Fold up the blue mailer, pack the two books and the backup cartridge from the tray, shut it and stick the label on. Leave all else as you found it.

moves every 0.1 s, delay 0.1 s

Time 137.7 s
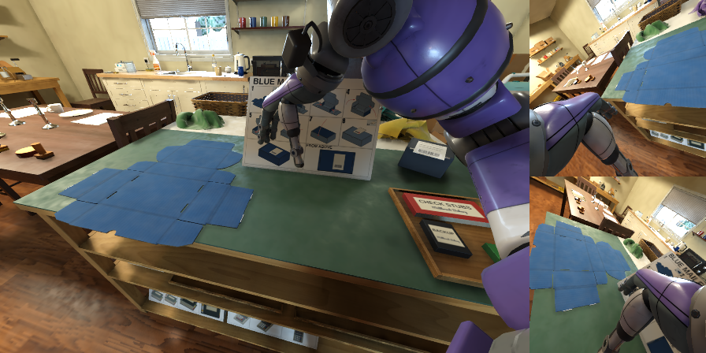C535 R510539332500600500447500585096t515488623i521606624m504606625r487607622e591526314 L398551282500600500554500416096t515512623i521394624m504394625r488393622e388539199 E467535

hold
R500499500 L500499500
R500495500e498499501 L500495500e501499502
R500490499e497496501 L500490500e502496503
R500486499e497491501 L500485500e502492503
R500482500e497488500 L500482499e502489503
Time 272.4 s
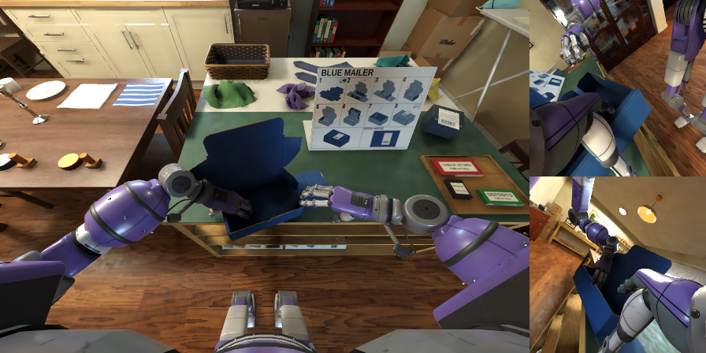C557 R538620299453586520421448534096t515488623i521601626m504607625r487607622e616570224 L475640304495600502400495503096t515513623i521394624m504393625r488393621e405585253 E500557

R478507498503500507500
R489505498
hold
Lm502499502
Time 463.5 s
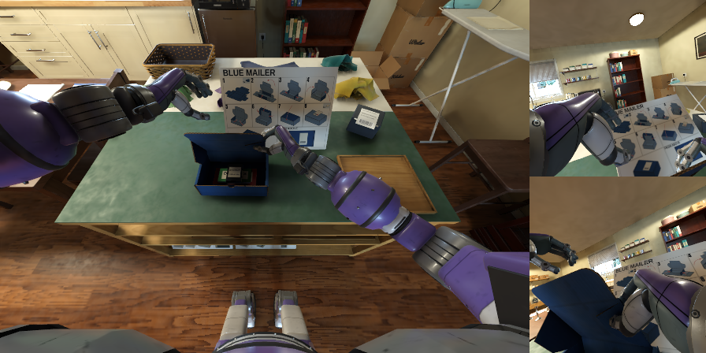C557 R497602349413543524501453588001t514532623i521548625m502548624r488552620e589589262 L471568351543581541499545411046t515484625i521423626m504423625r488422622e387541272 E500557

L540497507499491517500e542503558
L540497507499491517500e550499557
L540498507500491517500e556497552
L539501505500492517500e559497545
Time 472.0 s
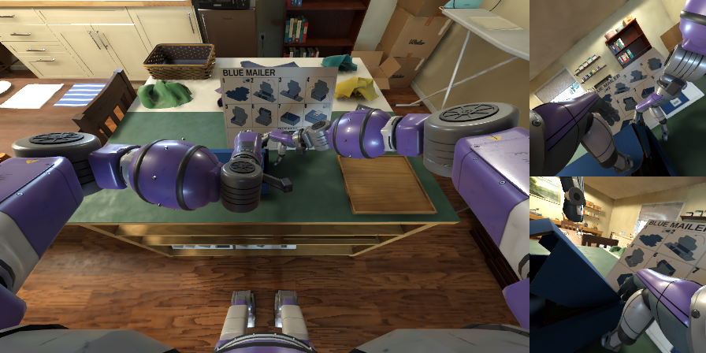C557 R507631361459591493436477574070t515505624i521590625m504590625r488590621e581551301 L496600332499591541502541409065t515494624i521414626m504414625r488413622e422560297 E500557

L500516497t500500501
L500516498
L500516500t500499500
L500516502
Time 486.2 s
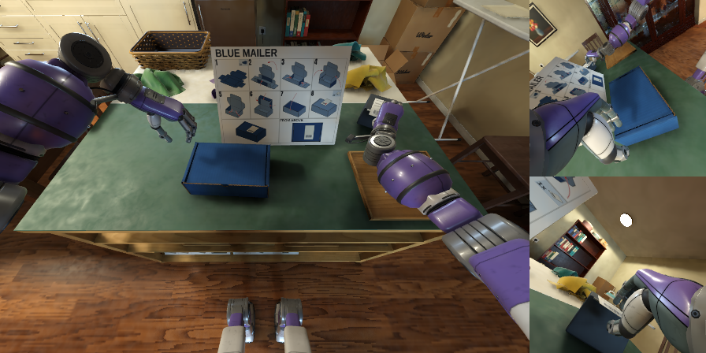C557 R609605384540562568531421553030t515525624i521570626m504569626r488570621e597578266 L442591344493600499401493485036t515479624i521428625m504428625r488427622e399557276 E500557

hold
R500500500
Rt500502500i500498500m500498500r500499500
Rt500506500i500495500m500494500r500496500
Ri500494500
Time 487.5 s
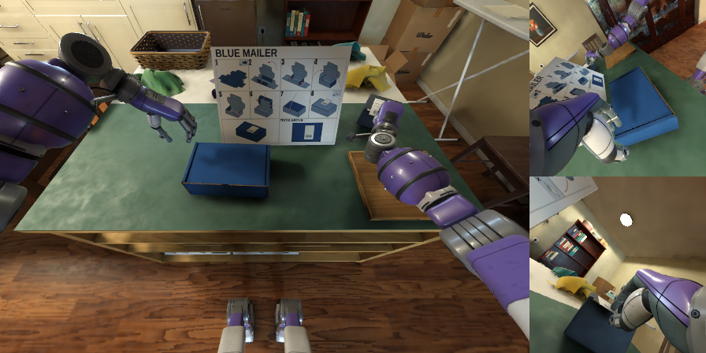C557 R609605385540561568531421553007t515535625i521556627m504558627r488559621e597578266 L442591344493600499401493485036t515479624i521428625m504428625r488427622e399557277 E500557

Rt500506498i500494498m500495498r500490500
Rt500508497i499493497m500495498
hold
Rr500497499
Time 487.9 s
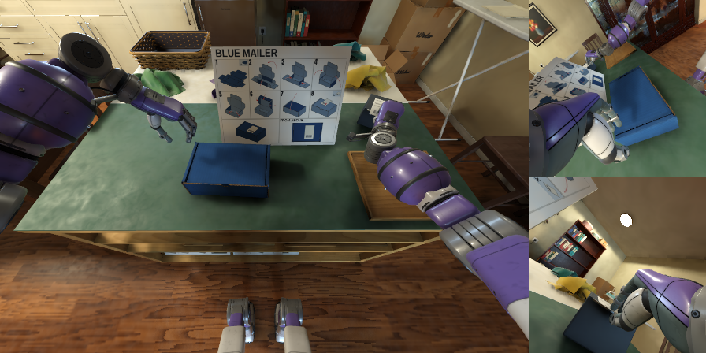C557 R609604385540561568531421553003t515537624i521554626m504555625r487552623e597578267 L442591344493600499401493485036t515479624i521428625m504428625r488427622e399557277 E500557

Rr500496498
Rt501506498i500494498
Rt501507498i500493498m500497499r501496498
R500498499t501508497i500493497m500496499r501495498
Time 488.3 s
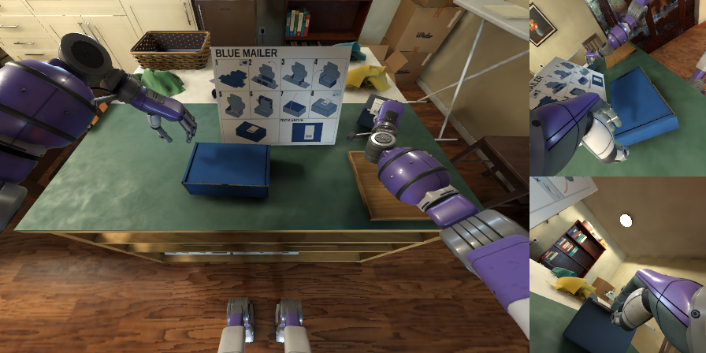C557 R609604385540561568531421553001t515539624i521554626m504555625r487552622e597578267 L442591344493600499401493485036t515479624i521428625m504428625r488427622e399557277 E500557

R499491498i500492497
R498483495t501508498
R496476492
R495470490i499495498r500499500
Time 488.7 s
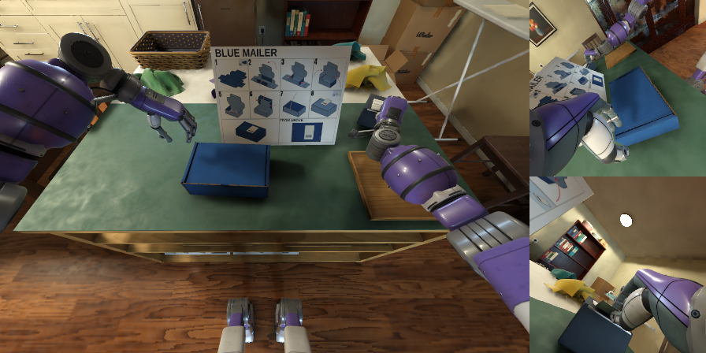C557 R608598383540562568531421553000t516541623i521552625m504553625r488548621e600577264 L442591344493600499401493485036t515479624i521428625m504428625r488427622e399557277 E500557

R492468487e516488492
R489467481t500507497i499494498m501497499
R485468475
R480478466
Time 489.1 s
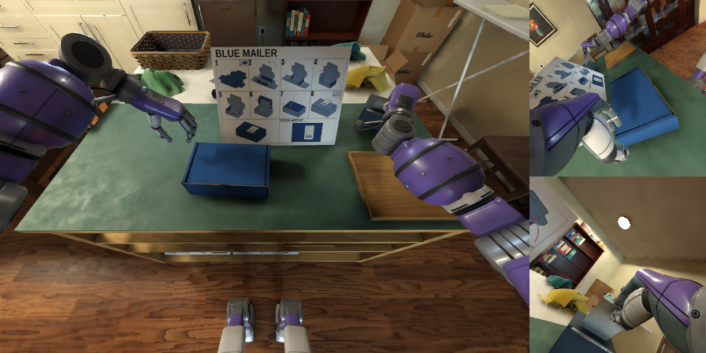C557 R603584375539562568531421553000t515540623i521552625m504553625r487548621e607573259 L442592344493600499401493485036t515479624i521428625m504428625r488427622e399557276 E500557

R477487460
R473495457e510499480
R470498458e507500483
R465499462500499500500
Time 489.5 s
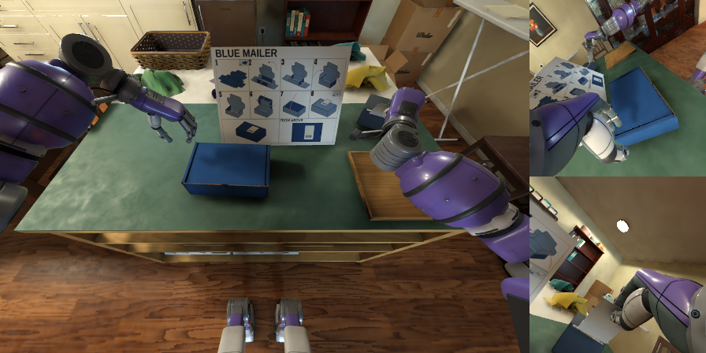C557 R592580357539562568531421553000t515540623i521551625m504552625r487548621e611572251 L442591344493600499401493485036t515479624i521428625m504428625r488427622e399557277 E500557

R459499468501497500500
R454501475501495499500
R451501482501495499500e482520504
R449501487501494500500e478521509
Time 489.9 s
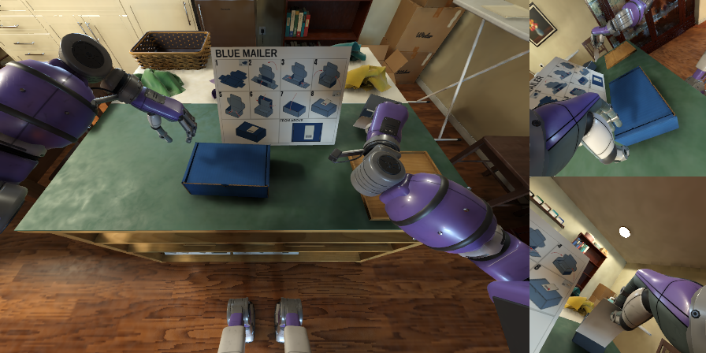C557 R573580346536561571527420554000t515540623i521551625m504552625r487548621e607578249 L442591344493600499401493485036t515479624i521428625m504428625r488427622e399557277 E500557

R449501489501494500500e475521510
R447501489502494500500e472521509
R448500489502493499500e471520509
R448501489501493499500e470519508
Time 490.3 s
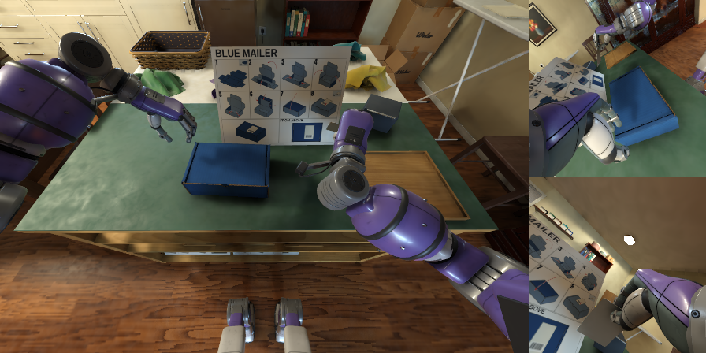C557 R550580342529559576522419554000t515540623i521551625m504552625r487548621e595587253 L442591344493600499401493485036t515479624i521428625m504428625r488427622e399557277 E500557

R449501490501493500500e469517508
R449500490502493500500e468515508
R449502489502493500500e466514507
R450501489501494500500e466512506
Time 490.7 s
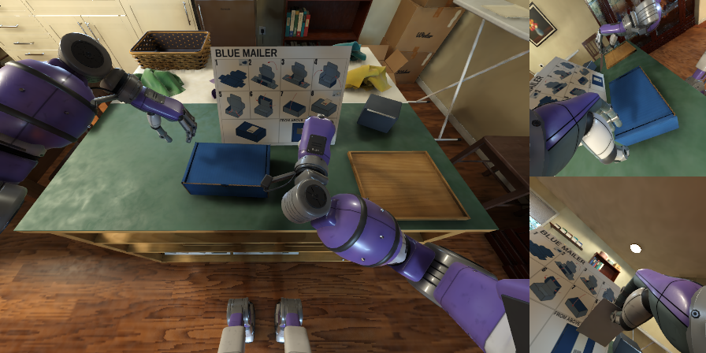C557 R528580337522557579516418554000t515540623i521551625m504552625r487548621e581594256 L442591343493600499401493485036t515479624i521428625m504428625r488427622e399557276 E500557

R449501489501494500500e465510506
R448501489501493500500e465509506
R448501490502493499500e465507505
R449501490502493500500e465505504
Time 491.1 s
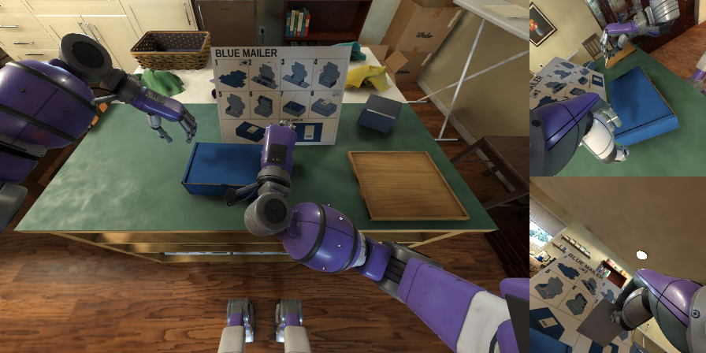C557 R506581333515555582511416554000t515540623i521551625m504552625r487548621e566598259 L442591344493600499401493485036t515479624i521428625m504428625r488427622e399557276 E500557

R449501489501493500500t501508498m500499500r500499500e465503503
R448501489501493500500e464502503
R451500490501493500500e466500503
R466500493501495500500i500493498m500497499
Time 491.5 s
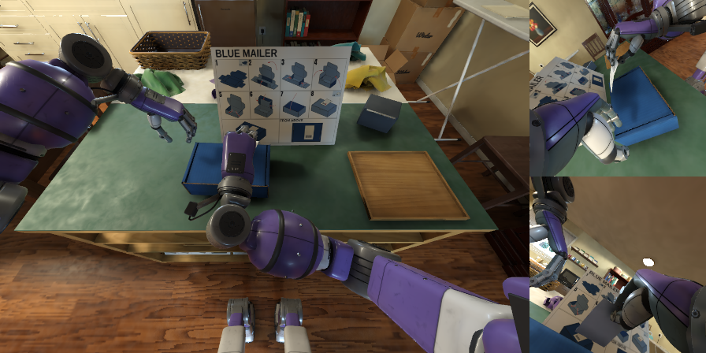C557 R484581329507553584505415553000t515541624i521551625m504553626r487547621e551599261 L442592344493600499401493485036t515479624i521428625m504428625r488427622e399557276 E500557

R486500497
hold
hold
Rt501509497r500499500
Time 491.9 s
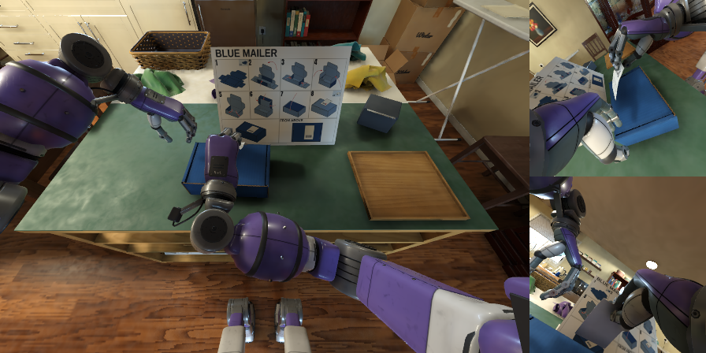C557 R480581328506553585504415553000t515540624i522551625m504553626r487547621e548599261 L442591344493600499401493485036t515479624i521428625m504428625r488427622e399557276 E500557

hold
R500504501
R499514505500502500500
R499521506500503500500
